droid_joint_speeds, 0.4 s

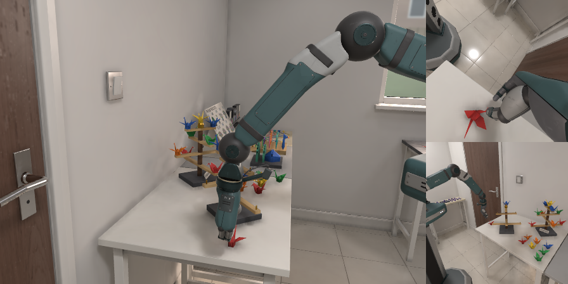R joints -60 61 81 33 -83, 368 476 79, 52 -29 -80, -61 52 -59, 9, tips 15 30 124, 15 64 126, 7 43 74. Torso joints 715. Base. Camera -357 780 506, 92 -31 -23, -32 -95 3

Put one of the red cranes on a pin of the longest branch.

[0.01, 0.05, -0.01, -0.04, -0.22, 0.90, 0.000, 0.000, 0.000, 0.000, 0.000, 0.000, 0.000, 0.000, 0.000, 0.000, 0.000, 0.000, 0.000]
